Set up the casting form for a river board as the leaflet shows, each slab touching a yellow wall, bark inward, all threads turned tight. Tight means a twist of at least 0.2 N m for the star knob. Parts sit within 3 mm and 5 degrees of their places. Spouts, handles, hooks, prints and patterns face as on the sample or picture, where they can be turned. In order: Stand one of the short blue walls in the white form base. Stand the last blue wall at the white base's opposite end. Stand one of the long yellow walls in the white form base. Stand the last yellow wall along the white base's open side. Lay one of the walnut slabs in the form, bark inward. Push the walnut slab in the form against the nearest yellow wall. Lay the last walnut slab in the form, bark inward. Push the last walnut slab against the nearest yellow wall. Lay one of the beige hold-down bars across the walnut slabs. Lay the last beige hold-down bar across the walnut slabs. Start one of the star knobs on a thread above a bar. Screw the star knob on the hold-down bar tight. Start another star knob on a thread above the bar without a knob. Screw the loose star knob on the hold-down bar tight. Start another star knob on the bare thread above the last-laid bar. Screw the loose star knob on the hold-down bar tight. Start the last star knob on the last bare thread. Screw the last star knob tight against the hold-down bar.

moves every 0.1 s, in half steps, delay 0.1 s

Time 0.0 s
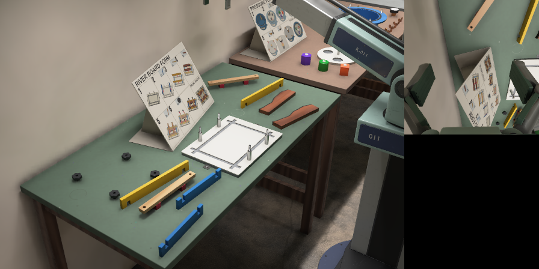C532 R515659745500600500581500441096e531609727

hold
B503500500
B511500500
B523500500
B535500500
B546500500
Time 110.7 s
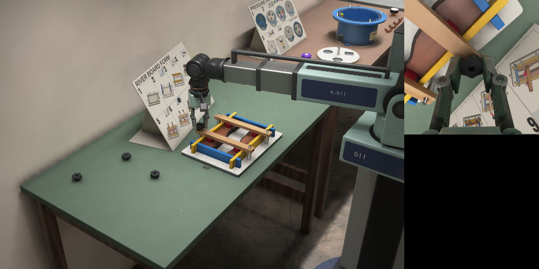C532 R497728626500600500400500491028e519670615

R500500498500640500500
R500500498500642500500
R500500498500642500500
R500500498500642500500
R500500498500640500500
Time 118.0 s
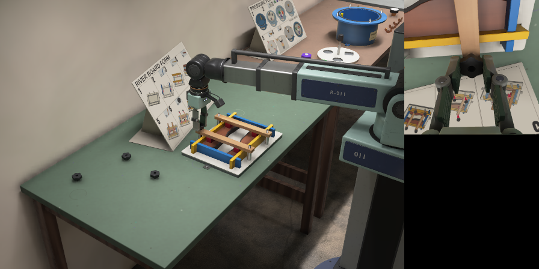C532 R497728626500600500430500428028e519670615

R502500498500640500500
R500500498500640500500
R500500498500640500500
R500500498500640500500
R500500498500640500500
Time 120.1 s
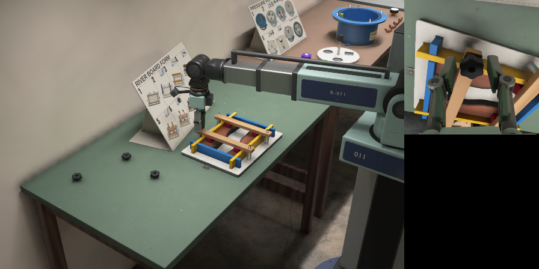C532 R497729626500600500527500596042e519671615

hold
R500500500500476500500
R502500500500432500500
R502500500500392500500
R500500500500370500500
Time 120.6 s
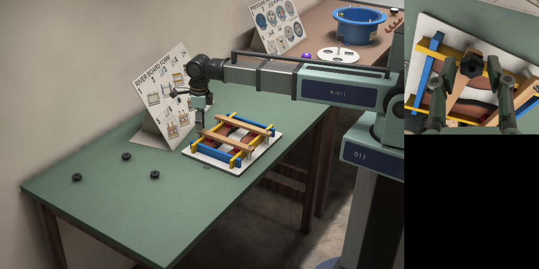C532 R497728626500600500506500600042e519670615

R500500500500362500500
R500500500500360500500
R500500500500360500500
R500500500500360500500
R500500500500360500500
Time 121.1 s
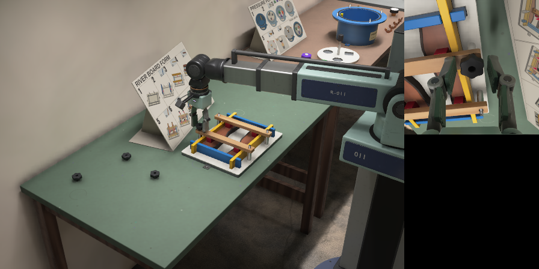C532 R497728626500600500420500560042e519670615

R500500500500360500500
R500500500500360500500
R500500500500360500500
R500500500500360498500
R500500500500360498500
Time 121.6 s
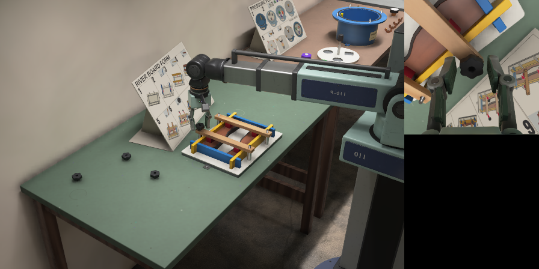C532 R497728626500600500406500465042e519670615

R500500500500360500500
R500500500500360500500
R500500500500360500500
R500500500500360500500
R500500500500358500500
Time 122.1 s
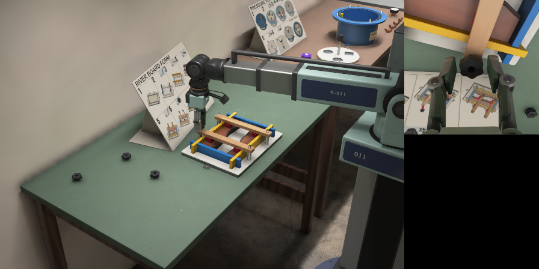C532 R497728626500600500479500402042e519670615

R500500500500358500500
R500500500500360500500
R500500500500360500500
R500500500500360500500
R500500500500360500500
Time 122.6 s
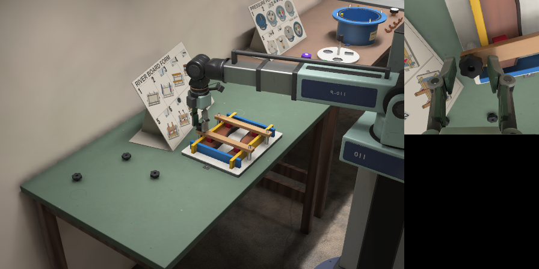C532 R497728626500600500572500430042e519670615

R500500500500360500500
R500500500500360500500
R500500500500384500500
R500500500500426500500
hold
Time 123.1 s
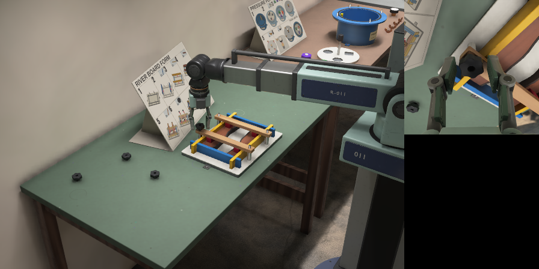C532 R497728626500600500599500517042e519670615

hold
R500500500500498500460
R500500500500500500460
R500500500500500500460
hold
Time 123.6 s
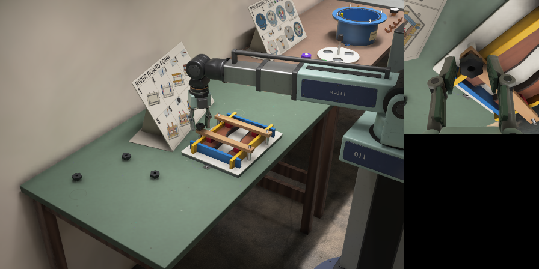C532 R497728626500600500597500526037e519670615

R500500500500500500471
hold
R500500500500522500500
R500500500500564500500
R500500500500602500500
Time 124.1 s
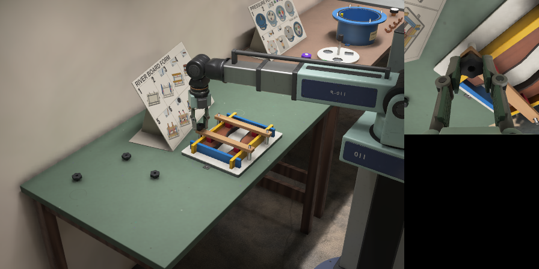C532 R497728626500600500598500520028e519670615

R500500500500624500500
R500500500500630500500
R500500500500632500500
R500500500500632500500
R500500500500634500500
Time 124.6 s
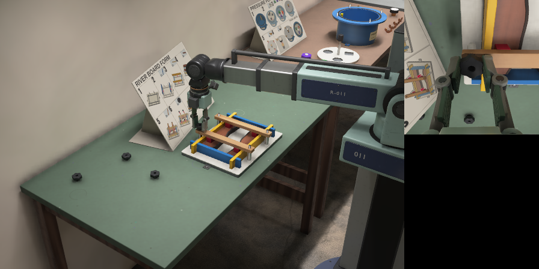C532 R497728626500600500578500437028e519670615

R500500500500634500500
R500500500500634500500
R500500500500634500500
R500500500500634500500
R500500500500634500500
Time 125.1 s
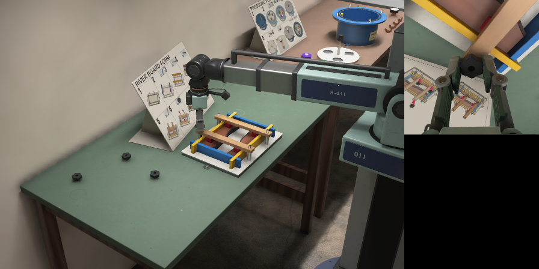C532 R497729626500600500494500400028e519670615

R500500500500632500500
R500500500500632500500
R500500500500634500500
R500500500500634500500
R500500498500634500500
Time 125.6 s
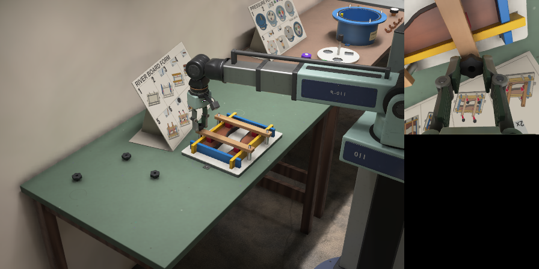C532 R497729626500600500415500448028e519670615

R500500498500632500500
R500500498500634500500
R500500498500634500500
R500500498500634500500
R500500498500632500500
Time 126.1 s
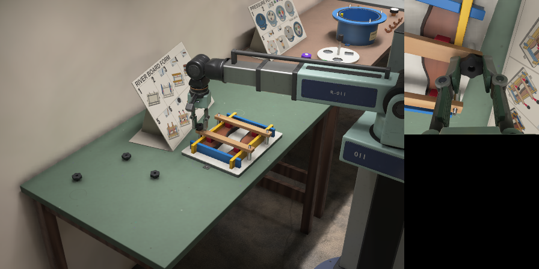C532 R497729626500600500408500540028e519670615

R500500498500632500500
R500500498500634500500
R500500498500634500500
R500500498500626500500
R500500498500610500500
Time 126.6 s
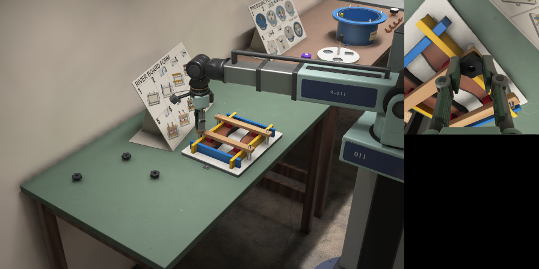C532 R497729626500600500479500598028e519670615

R500500500500582500500
R500500500500548500500
hold
hold
hold
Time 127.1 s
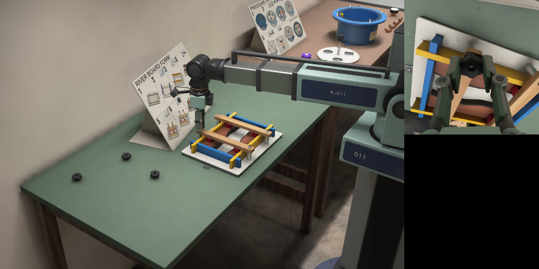C532 R497729626500600500523500597028e519671615

hold
R500500500500502500514
hold
hold
hold
R500498498
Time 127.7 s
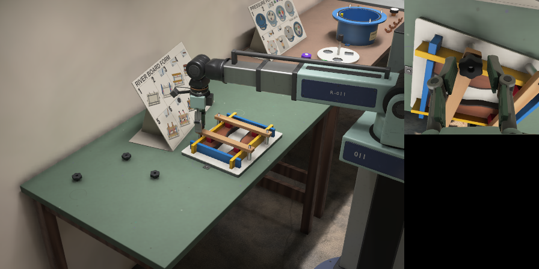C532 R497729626500600500524500597042e519671615

hold
R500500500500478500500
R500500500500436500500
R500500500500396500500
R500500500500374500500
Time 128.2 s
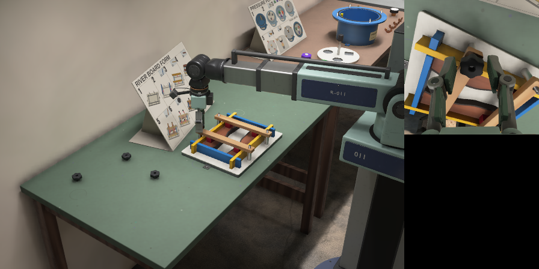C532 R497729626500600500505500600042e519671615

R500500500500366500500
R500500500500364500500
R500500500500364500500
R500500500500364500500
R500500500500362500500
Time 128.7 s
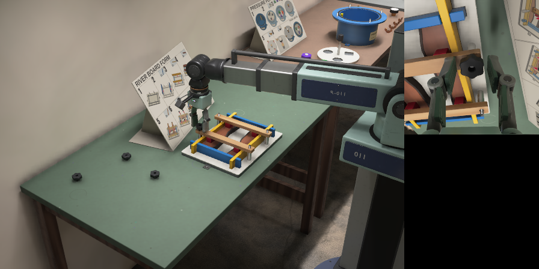C532 R497729626500600500421500561042e519671615

R500500500500362500500
R500500500500362500500
R500500500500364500500
R500500500500364500500
R500500500500364500500
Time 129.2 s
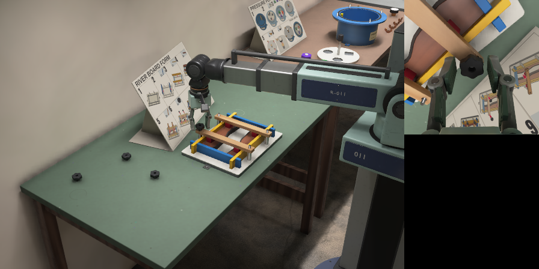C532 R497729626500600500405500468042e519671615

R500500500500364500500
R500500500500362500500
R500500500500386500500
R500500500500428500500
hold
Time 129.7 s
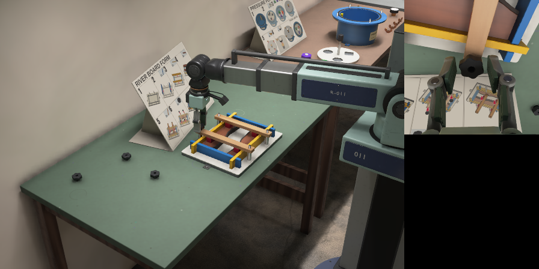C532 R497729626500600500468500405042e519671615

hold
R500500500500498500460
R500500500500500500460
R500500500500500500460
R500500500500500500472
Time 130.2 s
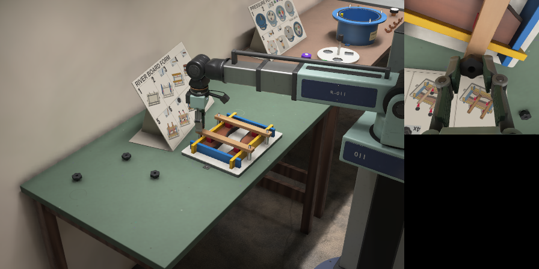C532 R497729626500600500476500403028e519670615

hold
hold
R500500500500524500500
R500500500500566500500
R500500500500584500500
R500500500500566500500
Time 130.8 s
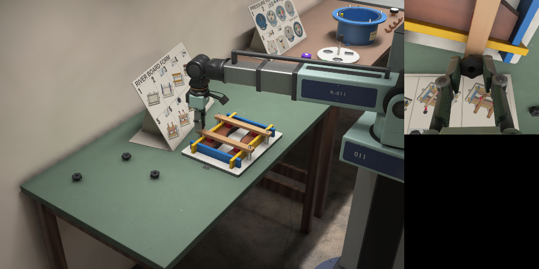C532 R497729626500600500458500409028e519670615

hold
hold
hold
hold
R500500500500506500515
hold
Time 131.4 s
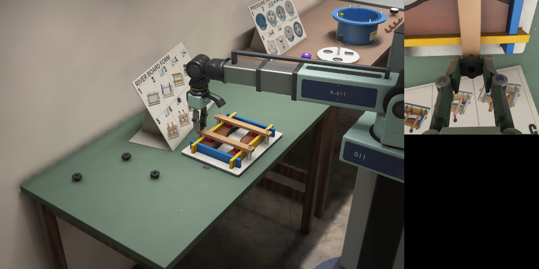C532 R497729626500600500442500419028e519670615

hold
hold
hold
hold
R500476500500498500500
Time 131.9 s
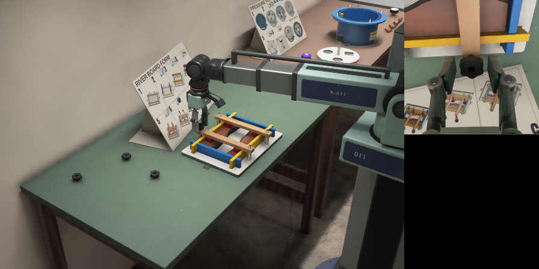C532 R497729626500600500440500420043e519670615

R495452497500494500500
R483430485500480500500
R464426471500468500500
R440440453500458500500
R422464438500454500505
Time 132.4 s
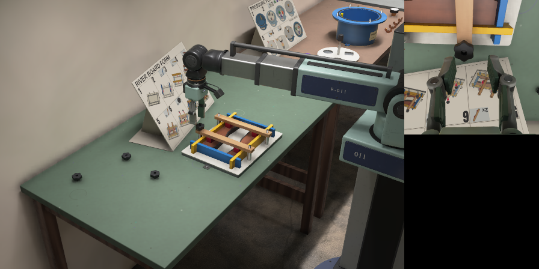C532 R493718623500600500450500414043e517663613

R410488428500452498500
R408504427500452498500
R406516427500452500500
R406520429500452500500
R404524429500452502500
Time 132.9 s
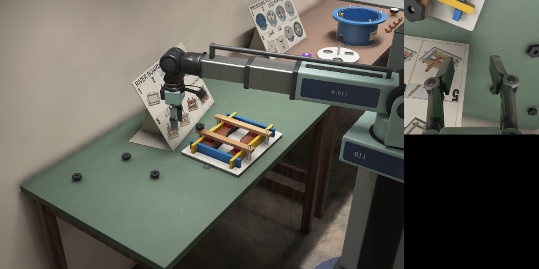C532 R475716609501600500482501402048e500659602

R401522434498452500500
R400522438498452500500
R397522441498452500500
R395524445500452500500
R392524448500452502500
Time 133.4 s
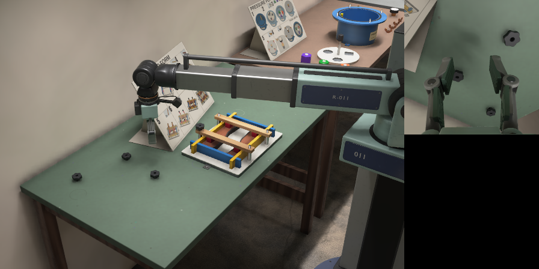C532 R454721595501600500517500401048e481663591

R391522452500452502500
R389520457500452500500
R388520459500452500500
R386520461500452500500
R387520465498452500500
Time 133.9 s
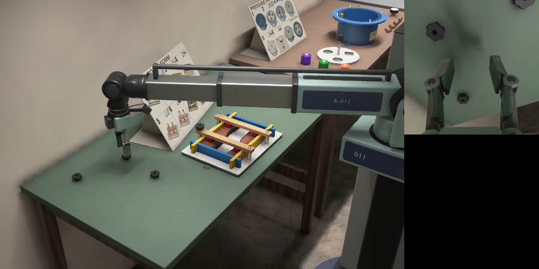C532 R431725585501600501550500413048e458668582

R387522465498452500500
R387524465498452500500
R387524467500452502500
R392526468500454502500
R402528470500458502500
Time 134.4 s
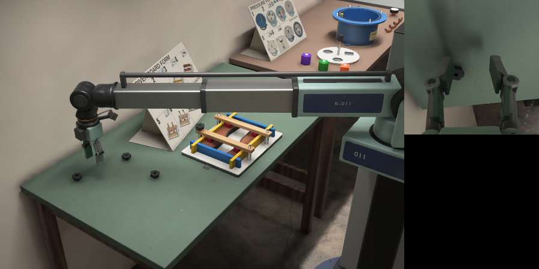C532 R408730578500600500576500435048e435672576

R424530476500466500500
R446528484500474500500
R470520492
hold
hold
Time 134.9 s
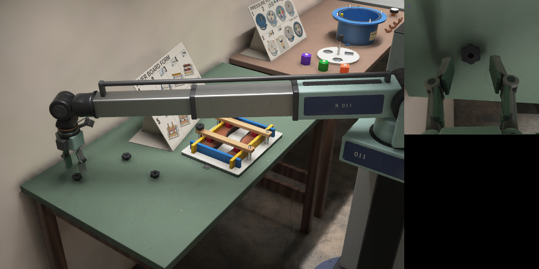C532 R395736574500600500588500452048e420677572

hold
R500520498
R500540500
R500552500
R500548500
R500530500
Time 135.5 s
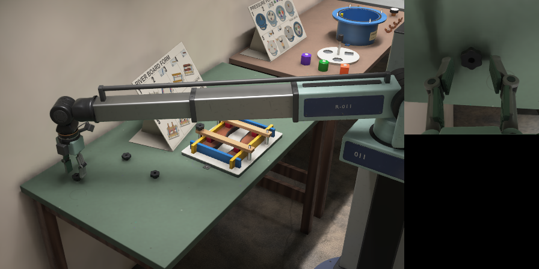C532 R394741574500600500588500453048e419682572

hold
hold
R500500500500498500460
R500500500500498500460
R500500500500500500460
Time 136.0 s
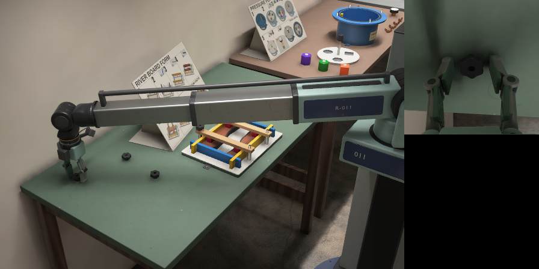C532 R394745574500600500588500453048e419685572

R500500500500500500465
hold
hold
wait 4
R502474500
R502446502
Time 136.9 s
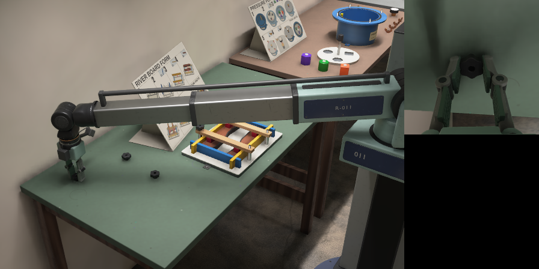C532 R394745574500600500588500453028e419685572

R511410504
R522390510
R544382518
R565386528
R587404538
